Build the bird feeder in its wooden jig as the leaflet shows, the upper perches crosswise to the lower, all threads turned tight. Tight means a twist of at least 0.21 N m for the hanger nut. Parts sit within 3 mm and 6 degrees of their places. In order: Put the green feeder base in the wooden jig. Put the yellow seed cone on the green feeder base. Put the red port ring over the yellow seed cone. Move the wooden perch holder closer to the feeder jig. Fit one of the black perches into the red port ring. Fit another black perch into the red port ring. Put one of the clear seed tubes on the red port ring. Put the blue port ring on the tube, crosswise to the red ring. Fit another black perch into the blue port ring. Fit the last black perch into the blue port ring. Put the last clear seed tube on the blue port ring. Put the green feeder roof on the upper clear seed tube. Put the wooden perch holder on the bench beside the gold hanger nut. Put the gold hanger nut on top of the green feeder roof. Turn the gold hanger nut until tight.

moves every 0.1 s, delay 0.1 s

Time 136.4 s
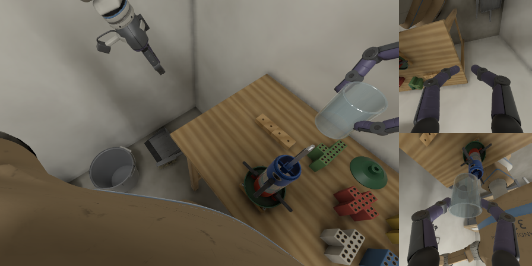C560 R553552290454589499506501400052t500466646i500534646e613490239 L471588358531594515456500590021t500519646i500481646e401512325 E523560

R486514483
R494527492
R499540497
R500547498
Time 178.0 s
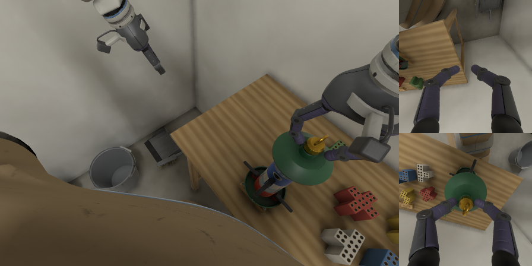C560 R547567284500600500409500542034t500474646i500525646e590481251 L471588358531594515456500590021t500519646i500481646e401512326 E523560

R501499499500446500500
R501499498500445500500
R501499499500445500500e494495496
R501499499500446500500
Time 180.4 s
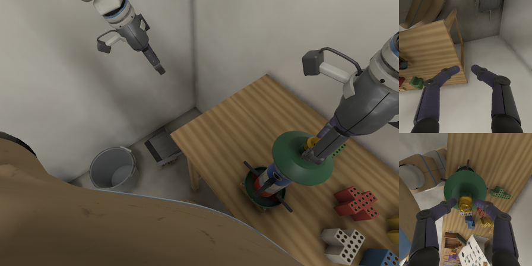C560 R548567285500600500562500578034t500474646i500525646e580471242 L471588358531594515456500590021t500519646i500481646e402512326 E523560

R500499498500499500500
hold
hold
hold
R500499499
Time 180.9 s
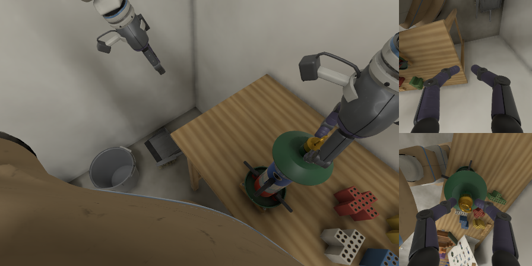C560 R547567285500600500560500580034t500474646i500525646e580471242 L471588358531594515456500590021t500519646i500481646e402512326 E523560

Rt500505500i500495500
Rt500501500i500498500
Rt500507498i500489497
Rt500504500i500496500
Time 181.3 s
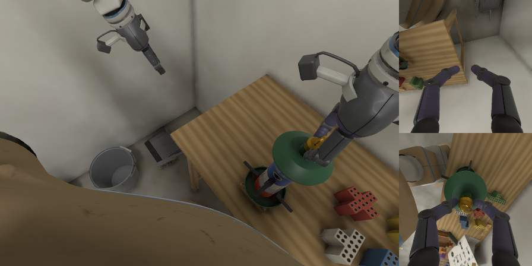C560 R547567285500600500560500580027t500478645i500521646e580471243 L471588358531594515456500590021t500519646i500481646e402512326 E523560

Rt500503501i500497501
Rt500501500i500497500
Rt500508496i500485494
R501499499t500516493i500475488
R501499499500503500500t500516493i500475488
R500498498500516500500t500517493i500475488
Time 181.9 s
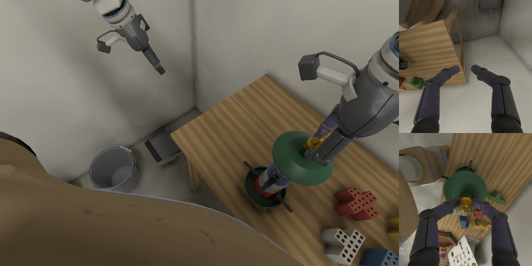C560 R547567285500600500560500580020t500481645i500517645e580471243 L471588358531594515456500590021t500519646i500481646e402512326 E523560

R500498498500532500500t500518493i500475489
R500498498501546500500
R501498499501555500500t500517493e504504504
R501498498500558500500
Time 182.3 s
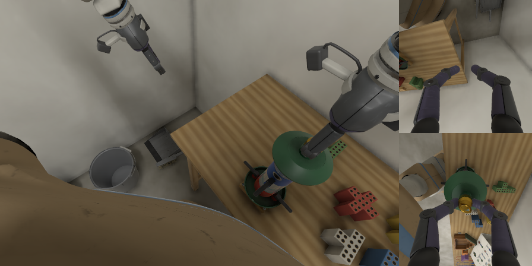C560 R547567285500600500591500542020t500481645i500518645e582473244 L471588358531594515456500590021t500519646i500481646e402512326 E523560

R501498498500559500500
R500499498500559500500
R500498499501558500500e504505506
R500498498501558500500
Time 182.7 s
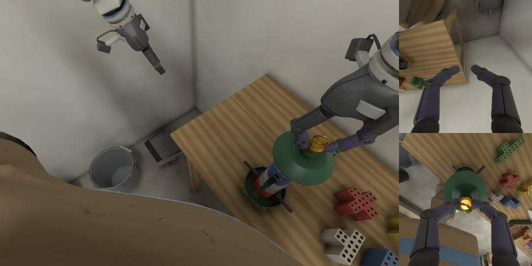C560 R547567285500600500592500461020t500481645i500518645e585475246 L471588358531594515456500590021t500519646i500481646e402512325 E523560

R501498498500558500500
R500498498500558500500e503505506
R500498499500560500500
R500499498500559499500
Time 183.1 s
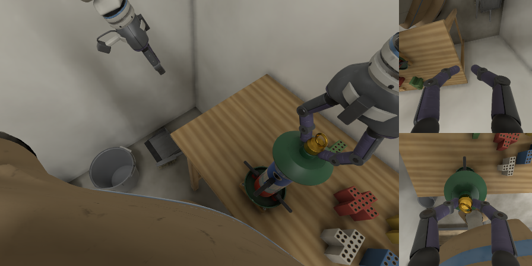C560 R547568285500600500534500406020t500481645i500518645e587477248 L471588358531594515456500590021t500519646i500481646e401512325 E523560

R500498498500560500500
R501498498501558500500e502505504
R501498499501558500500
R501498499500559500500
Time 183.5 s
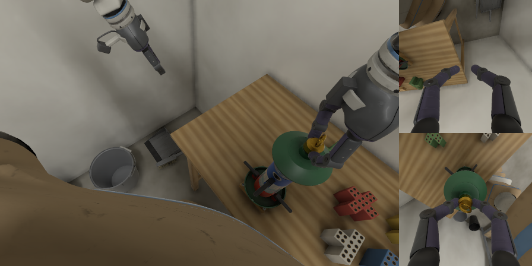C560 R547568285500600500453500412020t500481645i500518645e588479250 L471588358531594515456500590021t500519646i500481646e401512325 E523560

R500499499500559500500
R500499498500560500500e502505505
R500498498501558500500
R501498498501559500500
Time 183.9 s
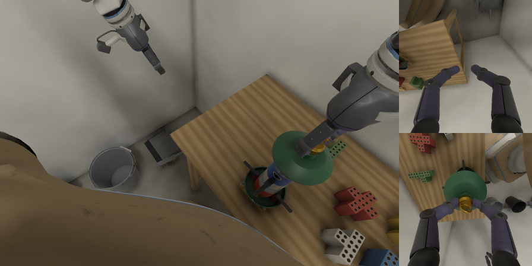C560 R547568285500600500403500476020t500481645i500518645e590482252 L471588358531594515456500590021t500519646i500481646e401512325 E523560

R501498499500559500500
R501498499500559500500e501505505
R500498498500559500500
R500498498500559500500
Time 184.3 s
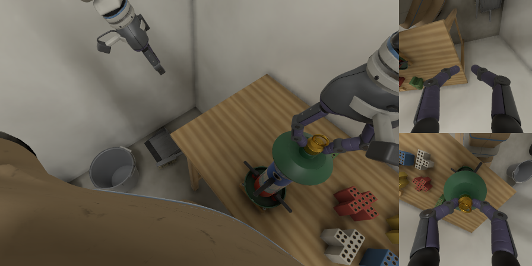C560 R547568285500600500417500556020t500481645i500518645e591484254 L471588358531594515456500590021t500519646i500481646e401512325 E523560

R501498498500557500500e501505504
R501498499501551500500e498498498
R501498498501542500500t500513496i500480492e497495497
R500498498500526500500t500504499i500493498
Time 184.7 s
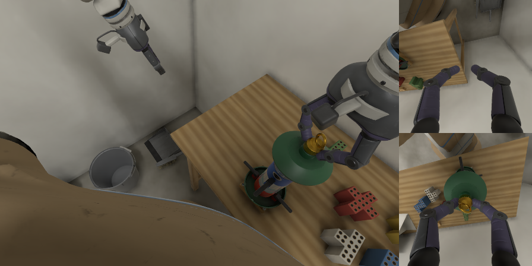C560 R547567285500600500478500598020t500481645i500518645e591484254 L471588358531594515456500590021t500519646i500481646e401512325 E523560

R500499498500511500500t500499500i500501500
Rt500497500i500503500
Rt500497500i500504500
hold
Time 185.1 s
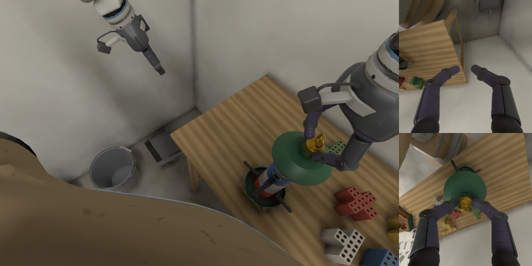C560 R547568285500600500494500600025t500478645i500520646e591485254 L471588358531594515456500590021t500519646i500481646e401512326 E523560

Ri500503500
Rt500499500i500503500
R501499498500497500500t500498500
R501499498500484500500
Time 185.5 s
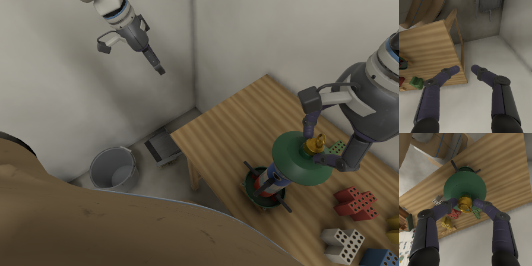C560 R547568285500600500493500600031t500476646i500524646e591484254 L471588358531594515456500590021t500519646i500481646e401512326 E523560

R501498498500468500500i500502501
R500498498500455500500t500499501e497495496
R500499498500446500500
R501499498500443500500t500499500
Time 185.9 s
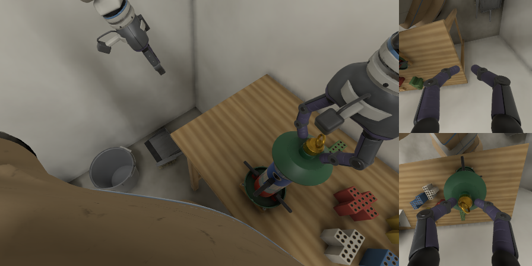C560 R547567285500600500439500579035t500474646i500526647e590483253 L471588358531594515456500590021t500519646i500481646e401512326 E523560

R501499498499443500500e496495496
R501499498499442500500
R500499498500442500500
R500499498500442500500e496494496
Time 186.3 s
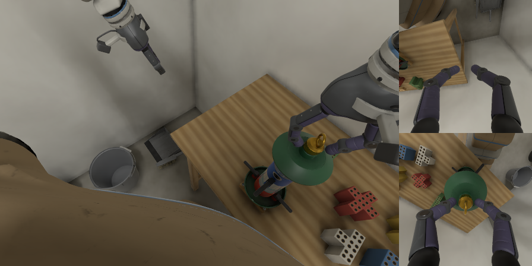C560 R547567285500600500400500510035t500474646i500526647e589480251 L471588358531594515456500590021t500519646i500481646e402512325 E523560

R501499499500442500500
R500499499500442500500
R500499498500443500500e495494496
R501499498500442500500
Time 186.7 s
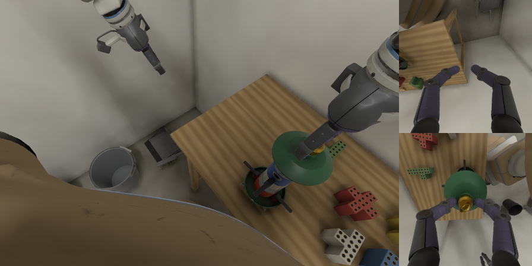C560 R547568285500600500425500434035t500474646i500526647e587478249 L471588358531594515456500590021t500519646i500481646e402512326 E523560

R501499498500441500500
R501499498500443500500e494495495
R501499498500442500500
R501498498500443500500
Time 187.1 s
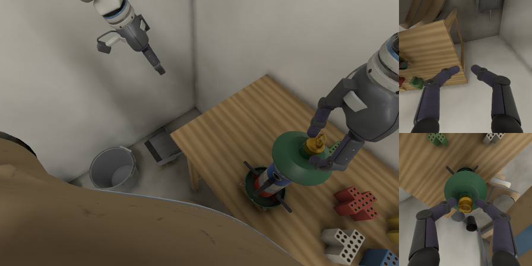C560 R547567285500600500498500400035t500474646i500526647e585476247 L471588358531594515456500590021t500519646i500481646e401512326 E523560

R501499498500443500500
R500499499500442500500e493495496
R501499499500442500500
R501499498500443500500
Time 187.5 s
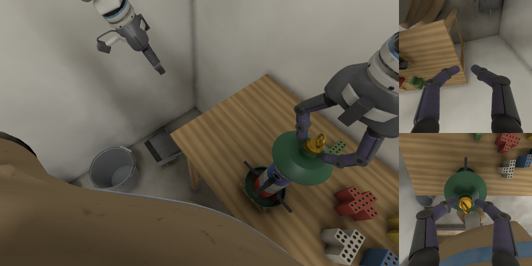C560 R547567285500600500572500430035t500474646i500526647e583474245 L471588358531594515456500590021t500519646i500481646e402512326 E523560

R501499498499442500500e493495496
R500499498499441500500
R500499499500442500500
R501499499500442501500
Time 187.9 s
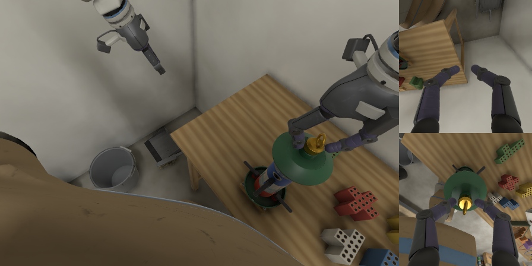C560 R547567285501600500600499506035t500474646i500526647e580472243 L471588358531594515456500590021t500519646i500481646e402512326 E523560

R501499499500444501500e500500501
R501499498500449500500
R501499498500458500500t500505500i500494500
R500499498500475500500t500510500
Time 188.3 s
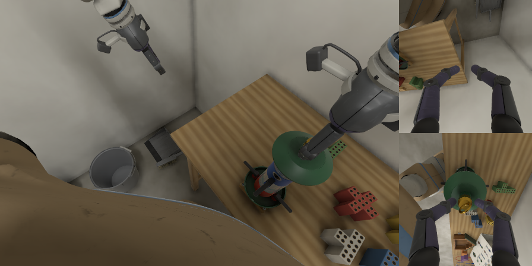C560 R547568285500600500572500570034t500475646i500525647e579471243 L471588358531594515456500590021t500519646i500481646e402512326 E523560

Rt500504500
Rt500504500i500494500
R501499499500500500500t500503499i500493498
Rt500511496i500483493
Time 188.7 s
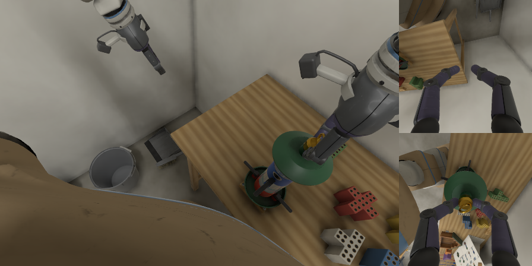C560 R547568285500600500565500576023t500480646i500519647e579471243 L471588358531594515456500590021t500519646i500481646e402512326 E523560

Rt500518492i500475488
Rt500519491i500474487
Rt500520492i500473488
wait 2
R501498498500517500500
R501498498501534500500
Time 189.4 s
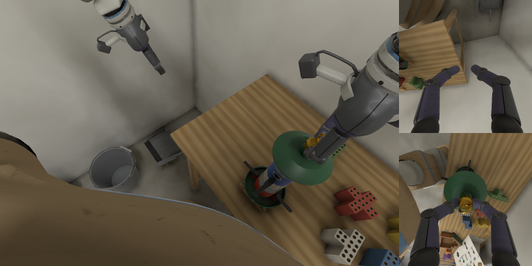C560 R547568285501600500566500575020t500482645i500518646e580471243 L471588358531594515456500590021t500519646i500481646e402512326 E523560

R501498499501549500500
R501498498500555500500
R500499498500560500500e505505506
R500498498501561500500
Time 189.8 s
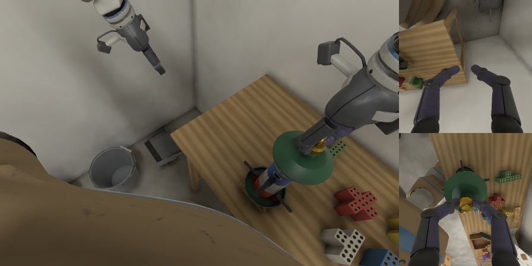C560 R547568285500600500599500514020t500482645i500518646e583473245 L471588358531594515456500590021t500519646i500481646e402512326 E523560

R500498498501560500500
R501498498500561500500
R501498498500561500500e504505506
R500499498500562500500
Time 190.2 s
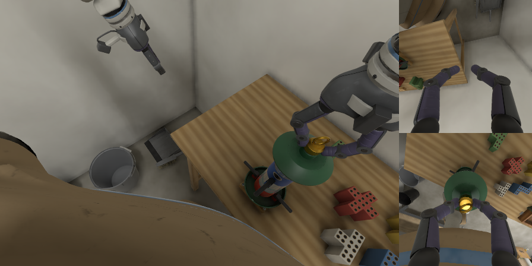C560 R547568285500600500575500433020t500482645i500518646e585475247 L471588358531594515456500590021t500519646i500481646e402512326 E523560

R500499498501560500500
R500498498501561500500
R501498498500561500500e502505505
R500498499500561500500
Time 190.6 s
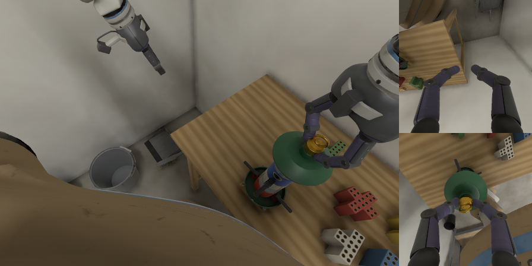C560 R547568285500600500499500400020t500482645i500518646e587478249 L471588358531594515456500590021t500519646i500481646e401512326 E523560

R500498499500560500500
R500498499500560500500
R501498498500561500500e502506505
R500498498501561500500
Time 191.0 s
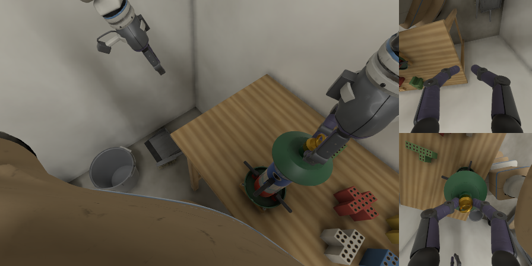C560 R547568285500600500424500435020t500482645i500518646e589480251 L471588358531594515456500590021t500519646i500481646e401512325 E523560

R500498498501562500500
R500498499500560500500
R501498499500561500500e501505505
R501498498500561500500
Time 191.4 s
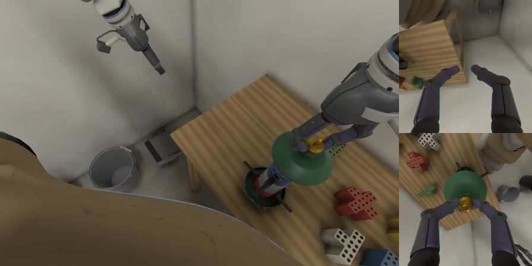C560 R547568285500600500401500516020t500482646i500518646e590483253 L471588358531594515456500590021t500519646i500481646e401512325 E523560

R501498498500560500500
R500498498500561500500e502506505
R500498499500554500500
R500498498501544500500t500514494i500479491
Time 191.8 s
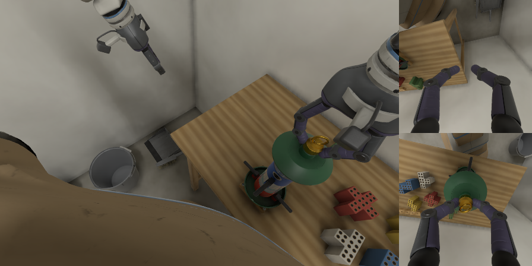C560 R547568285500600500446500584020t500482646i500518646e591485255 L471588358531594515456500590021t500519646i500481646e401512325 E523560

R501498498501526500500t500505499i500492498
R501498498500511500500t500499500i500501500
Rt500497500i500503500
Rt500496499i500505499
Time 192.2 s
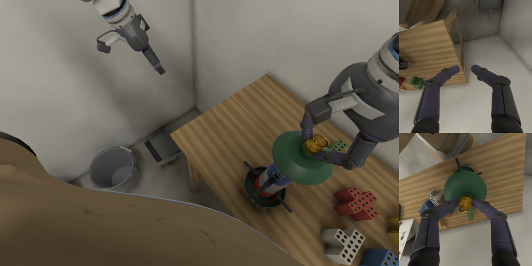C560 R547568285500600500476500597023t500480646i500520647e592486255 L471588358531594515456500590021t500519646i500481646e401512325 E523560

Rt500494500i500506500
hold
Rt500498500
R501499498500498500500i500501500
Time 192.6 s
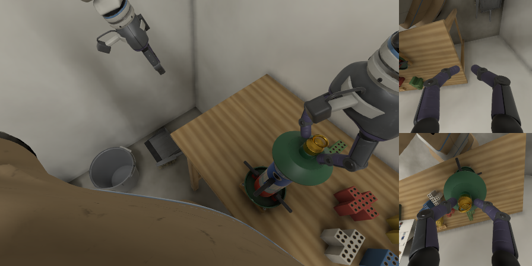C560 R547568285500600500475500597035t500474646i500525647e592486255 L471588358531594515456500590021t500519646i500481646e401512325 E523560

R501499498500484500500
R500499498500468500500e497496497
R500499498500455500500
R500499498500446500500
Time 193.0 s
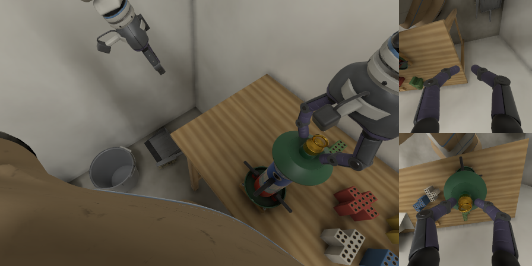C560 R547567285500600500448500585035t500474646i500525647e591484254 L471588358531594515456500590021t500519646i500481646e401512325 E523560

R501499498500443500500e497494497
R501499498500441500500
R501499498500443500500
R500500498500442500500e496495496
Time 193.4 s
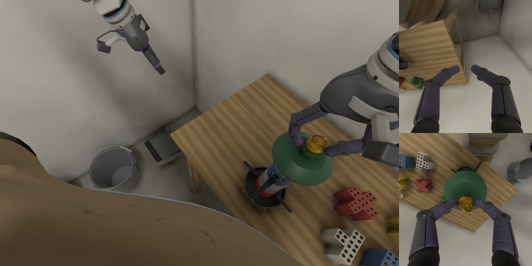C560 R547568285500600500402500521035t500474646i500525647e590482253 L471588358531594515456500590021t500519646i500481646e402512326 E523560

R501499498500442500500
R501498498500442500500
R501499498500442500500e495494496
R500499499500443500500
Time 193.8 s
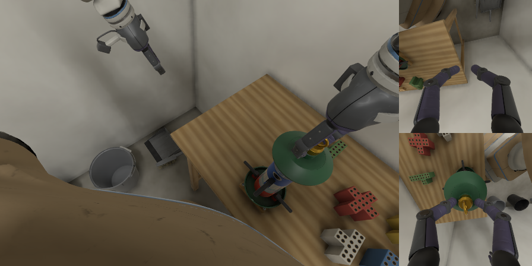C560 R547568285500600500418500443035t500474646i500525647e589480250 L471588358531594515456500590021t500519646i500481646e402512326 E523560

R500499499500442500500
R501499498500442500500
R501499498500442500500e495494495
R501499498500441500500
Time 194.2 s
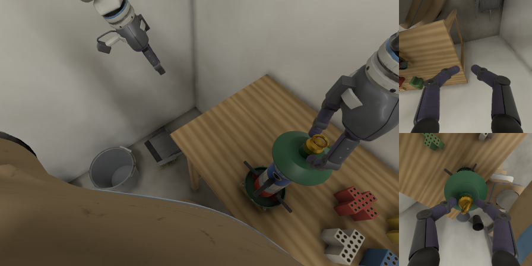C560 R547568285500600500486500401035t500474646i500525647e587478249 L471588358531594515456500590021t500519646i500481646e402512326 E523560

R501499498500441500500
R501499498500442500500
R501498499500442500500e493495495
R501498499500441500500
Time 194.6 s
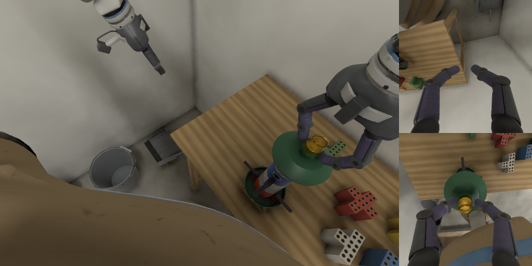C560 R547568285500600500563500422035t500474646i500525647e585475247 L471588358531594515456500590021t500519646i500481646e402512326 E523560

R500499498500441500500
R500499498500443500500
R501499498500441500500e492494496
R501499499499441500500
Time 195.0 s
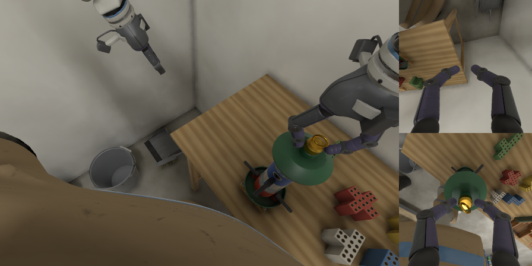C560 R547567285500600500600500494035t500474646i500525647e582473244 L471588358531594515456500590021t500519646i500481646e402512326 E523560

R500499498499442500500
R500499499500443501500
R501499499500450501500e494496496
R501499498500457500500t500504500i500495500
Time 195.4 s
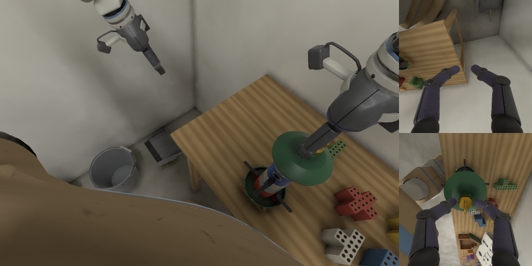C560 R547568285500600500573500568035t500474646i500525647e580471243 L471588358531594515456500590021t500519646i500481646e402512326 E523560

R501499498500474500500
Rt500504500i500495500
Rt500504500i500495500
Rt500504500i500495500
